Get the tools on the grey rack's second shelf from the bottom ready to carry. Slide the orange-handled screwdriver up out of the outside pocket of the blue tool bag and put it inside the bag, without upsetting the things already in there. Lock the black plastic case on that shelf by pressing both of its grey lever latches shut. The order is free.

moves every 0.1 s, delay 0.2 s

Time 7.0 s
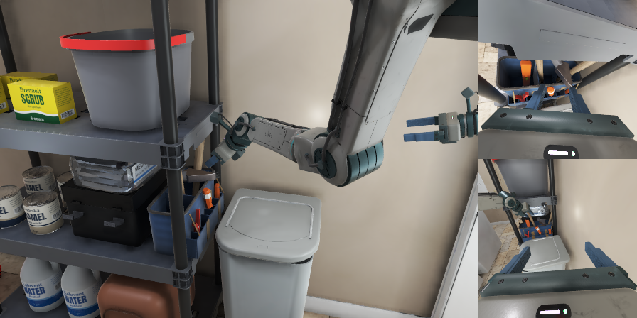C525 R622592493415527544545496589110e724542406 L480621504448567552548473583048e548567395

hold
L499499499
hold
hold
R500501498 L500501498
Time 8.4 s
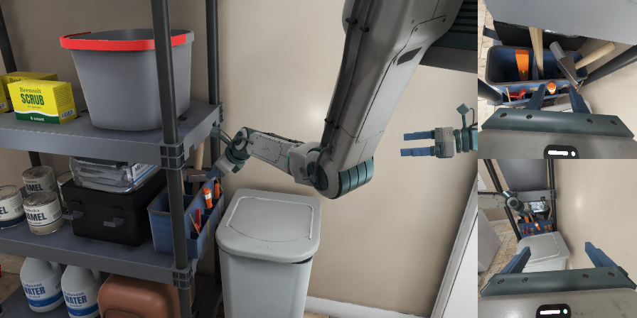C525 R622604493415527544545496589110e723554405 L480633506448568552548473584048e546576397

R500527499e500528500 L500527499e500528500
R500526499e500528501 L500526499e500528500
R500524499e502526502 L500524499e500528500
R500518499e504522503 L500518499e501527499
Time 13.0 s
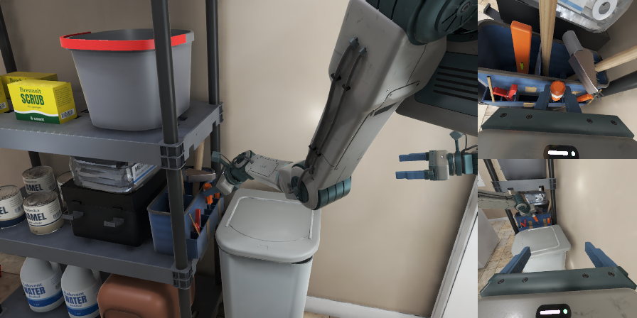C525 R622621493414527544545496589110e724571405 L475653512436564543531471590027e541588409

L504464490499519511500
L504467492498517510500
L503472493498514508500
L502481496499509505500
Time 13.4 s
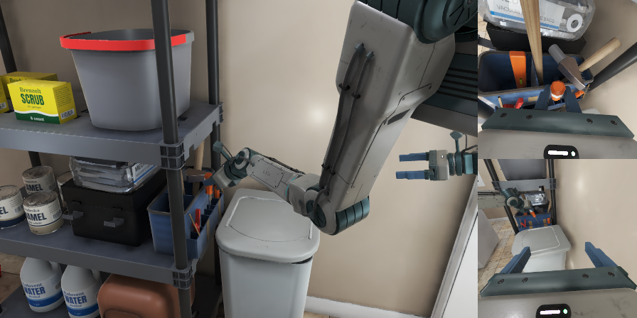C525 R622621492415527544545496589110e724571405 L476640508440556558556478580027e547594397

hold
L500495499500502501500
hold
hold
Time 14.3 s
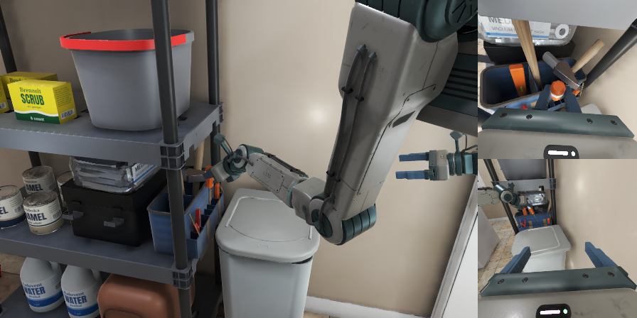C525 R622621492415527544545496589110e724571405 L477634507444553563566483573027e549596392

L499459472495506508500
L493456469497503513500
L485462470497499517500
L477475473496493518500
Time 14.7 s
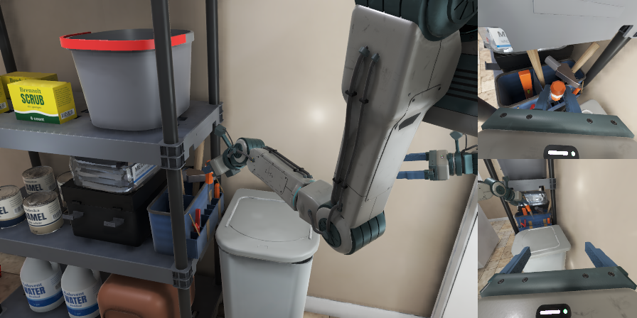C525 R622621492414527544545496589110e724571405 L478626501445554564571490570027e552598387

L474493477496487515500
L472510481498482509500
L474524484499478503500
L476532487501476499500
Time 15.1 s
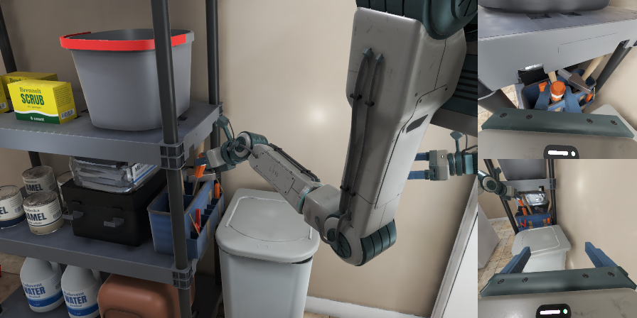C525 R622621492414527544545496589110e724571405 L473617493435547560569504572027e554599382

L478538489502476497500
L479544490502476497500
L480547492503478496500
L481550494503482495500
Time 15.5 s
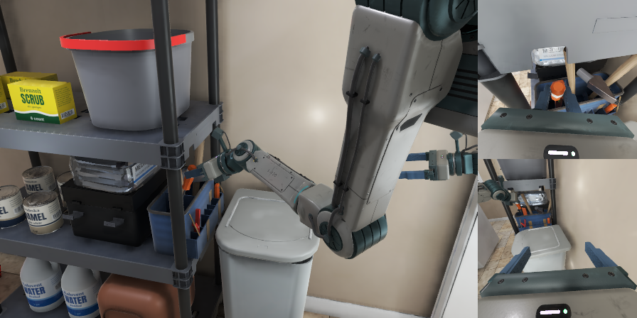C525 R622621492415527544545496589110e724571405 L464626487420545539547507588027e551598386

L483550497502487492500
L484548499501492489500
L487540502500496487500
L489531504499499486500
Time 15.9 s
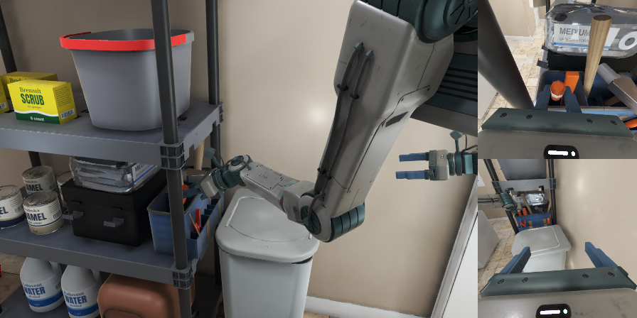C525 R622621492415527544545496589110e724571405 L457643486415548522527503596027e543595394

L492520505498500488500
L494512505498500490500
L496506503
L498503501499500496500
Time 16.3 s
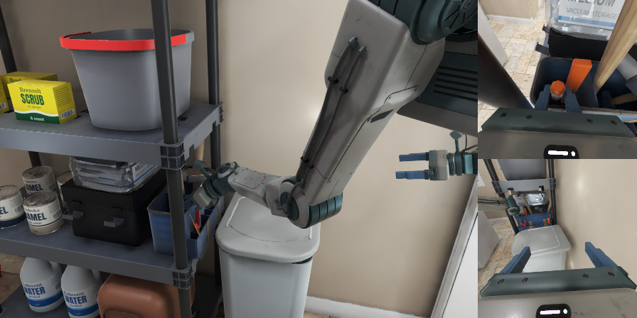C525 R622621492415527544545496589110e724571405 L453655487422560519524500597027e534592400

hold
hold
hold
hold
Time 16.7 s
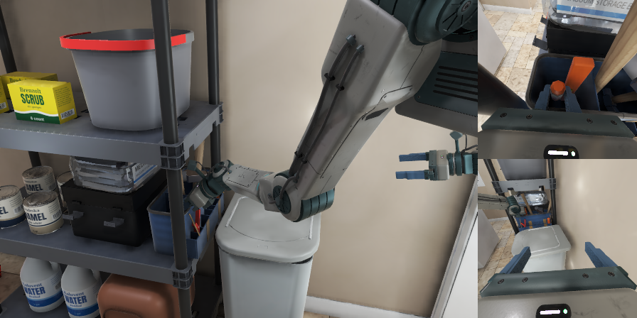C525 R622621492415527544545496589110e724571405 L452657488426565518524500597027e532591402

L500498500500500500512
hold
L503495500501503501500
L508491499502506502500
L517483499503510504500
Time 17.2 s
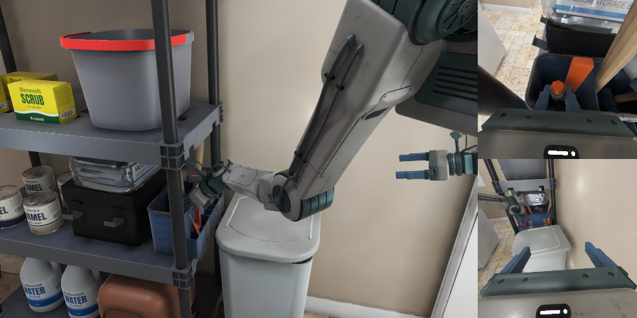C525 R622621492415527544545496589110e724571405 L452656488426565518524500597027e532590402

L525476500503513505500
L529475497503515505500
L529478493502516505500
L526482490501516505500
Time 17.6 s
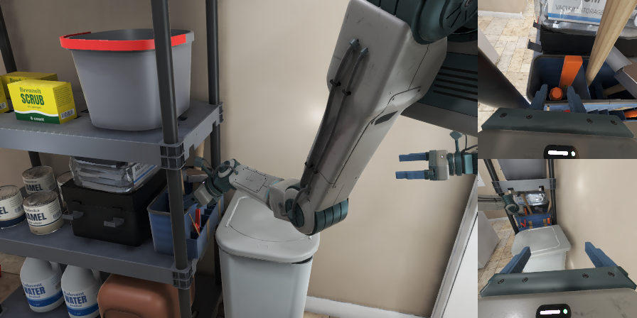C525 R622621492415527544545496589110e724571405 L458651489426561528535499594039e537594396

L523485490501514504500
L519487492501511504500
L515489494501509503500
L510493497
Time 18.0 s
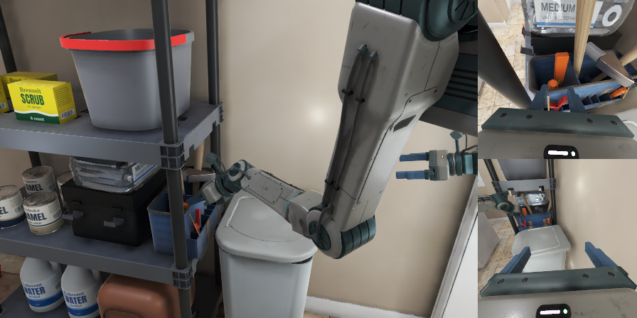C525 R622621492414527544545496589110e724571405 L466646486429558540549499587039e547599386

hold
hold
hold
hold
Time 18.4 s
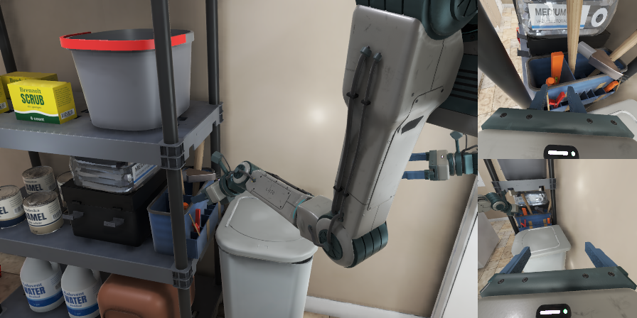C525 R622621492415527544545496589110e724571405 L470644485431556546556500583039e551600381

hold
hold
L500499499
L500500499
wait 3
L505492495501500497527
L510484491502501494500
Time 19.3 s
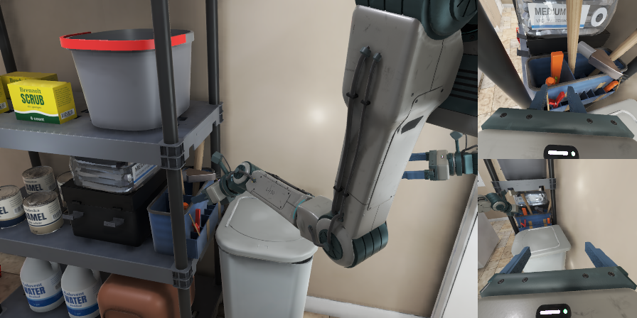C525 R622621492415527544545496589110e724571405 L470644485431556546556500583039e551600381

L516474484503501490500
L519466477503502486500
L518458470504504483500
L515453465504505481500
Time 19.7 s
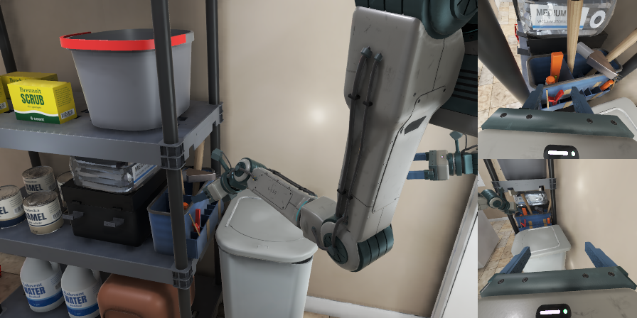C525 R622621493415527544545496589110e724571405 L472641484433558547556497583056e553600378

L509450462504507480500
L503448461504508480500
L497448460503510480500
L492447460502510481500
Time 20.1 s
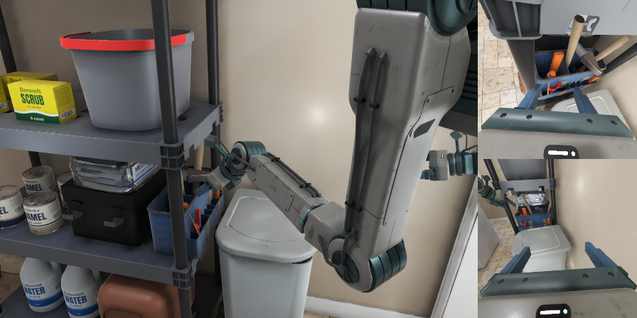C525 R622621492414527544545496589110e724571405 L478626473449568553557481580066e553602368

L486448462501511481500
L481447464501510482500
L475447467501510483500
L470447471501509483500
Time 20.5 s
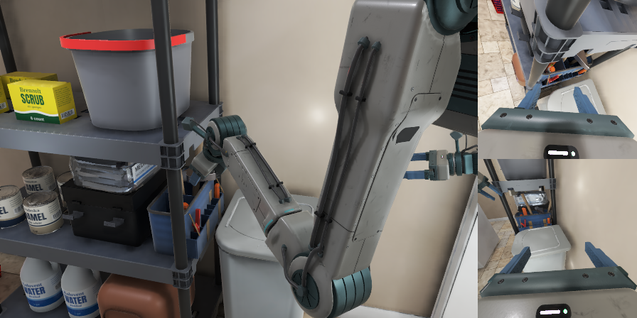C525 R622621492414527544545496589110e724571405 L476609461471575559559465573066e531602354

L465449475501508484500
L461449479502506484500
L457451484503504484500
L454451490505502485500
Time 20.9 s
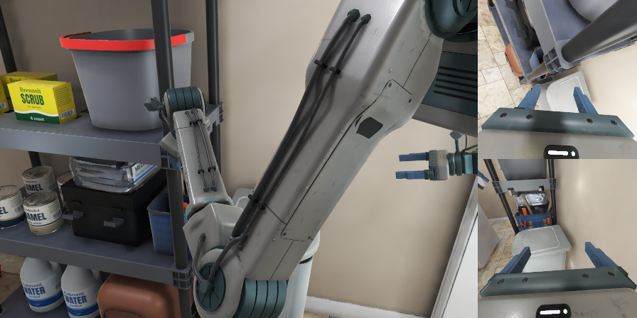C525 R621621492414527544545496589110e724571405 L467593451492578563559453566066e497588339

L452453496507501485500
L451454502508499485500
L450455508510498486500
L449456512511497486500
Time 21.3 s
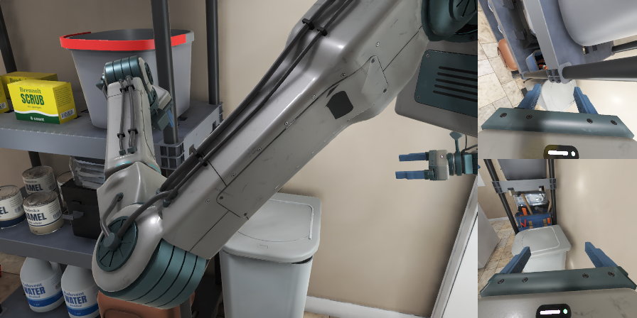C525 R621621492415527544545496589110e724571405 L453578447508575566552441561066e475568330

L448456515513497486500
L448457516514497486500
L448457518515496486500
L449458519515496486500
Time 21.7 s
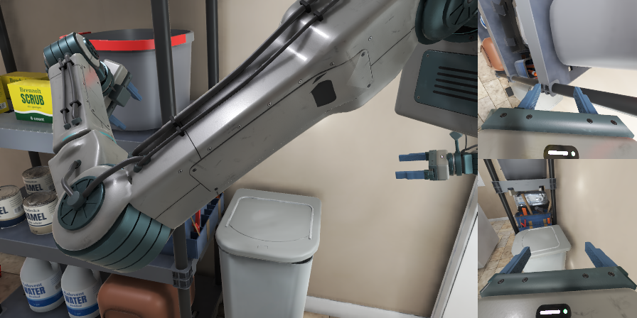C525 R621621492415527544545496589110e724571405 L436564451518564574540426554066e466559335

L450459520515496487500
L453461519515496488500
L457464518514496489500
L462467516512496490500
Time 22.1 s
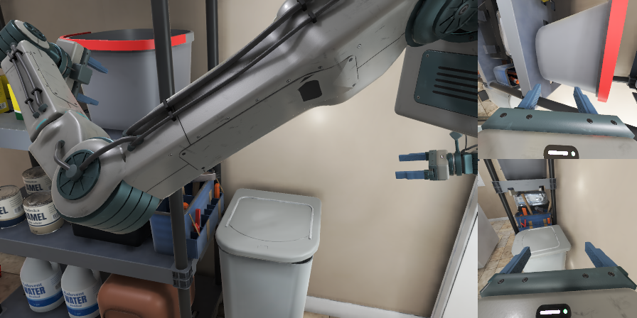C525 R621621492415527544545496589110e724571405 L418550457524548585525413542066e462556347

L468472513510496491500
L473476511509496493500
L480481508507497494500
L485485506505498496500
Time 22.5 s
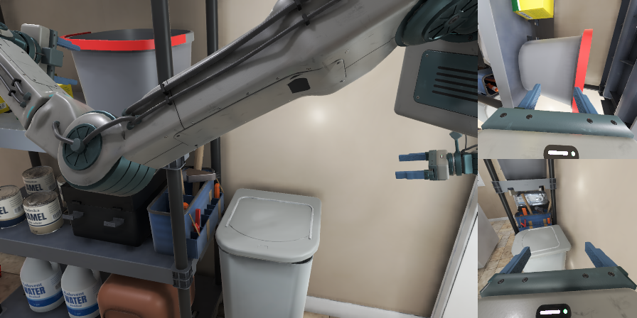C525 R621621492415527544545496589110e724571405 L405540462525532591512405530066e459551359

L491490503
hold
L500497500
hold
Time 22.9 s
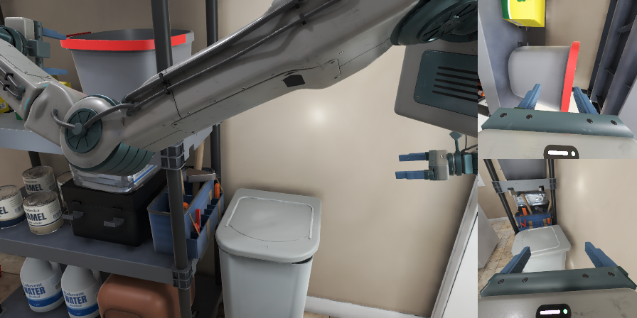C525 R621621492415527544545496589110e724571405 L399535464525525594507403524066e457548365

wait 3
L502498500
hold
hold
L502499499
R501502500e500504501 L502501499e500504500
R501506500e500507501 L502504499e500507500
R501510500e500512500 L501509499e500512501
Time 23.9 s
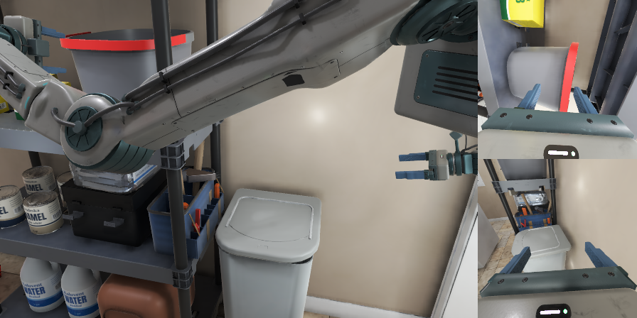C525 R621621492415527544545496589110e724571405 L398535465524524594506403524066e457547365

R501514499e500515500 L501513499e500515501
R501518499e500520500 L501517500e500520501
R501522499e500524500 L501521500e500524501
R501526500e499527500 L501525500e500527501
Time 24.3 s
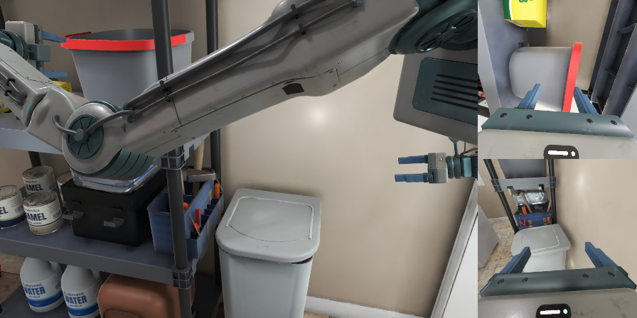C525 R621624492415527544545496589110e724574405 L399538465524524594506403524066e457551365

R501530500e497530499 L501529499e501529500
R501532500e496531499 L501531499e501530500
R501531499e497531499 L501531499e501530500
R501530499e498530499 L501529499e501530501
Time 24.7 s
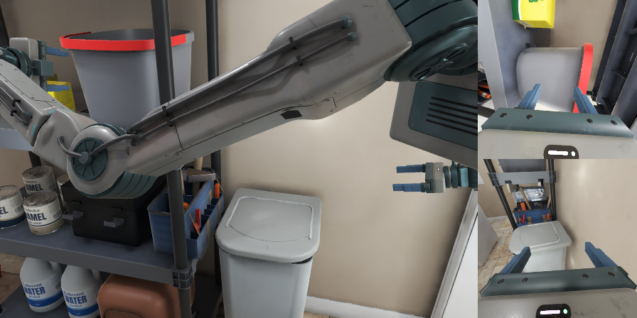C525 R621632492415527544545496589110e724583405 L398546465524524594506403524066e457559365

R501529499e498530500 L502529500e501529501
R501527500e499528500 L502526500e500528501
R501526500e500527500 L502525500e500527501
R501525500e500527501 L501523499e500526501
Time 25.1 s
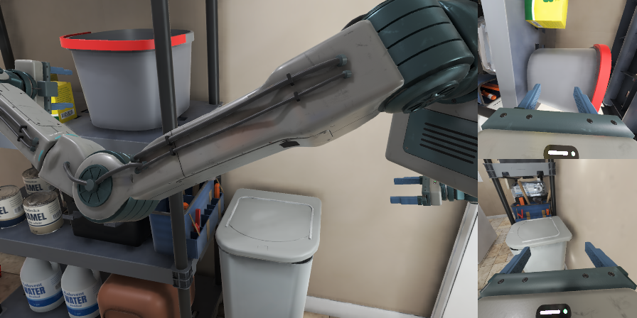C525 R621643492415527544545496589110e723593405 L398557465524524594506403524066e458569365

R501526499e500527500 L501525499e500527501
R501525499e500527500 L501524499e500527501
R501527499e499528500 L501526499e500528501
R501526500e500528500 L501525500e500528501
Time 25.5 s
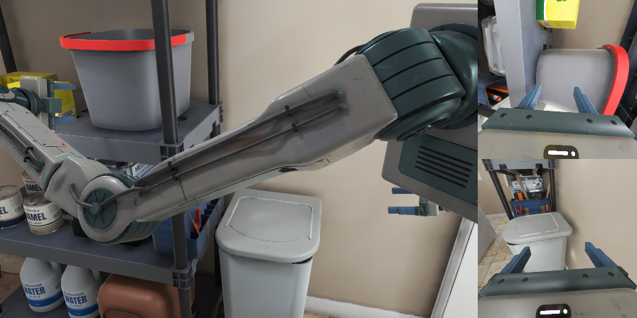C525 R621652492415527544545496589110e723601405 L399565465524524594506403524066e458577365

R501528500e499529500 L501527500e500528501
R501527500e500528500 L501526500e500528501
R501526500e500528500 L501526499e500528501
R501526499e500527501 L501525499e500528500
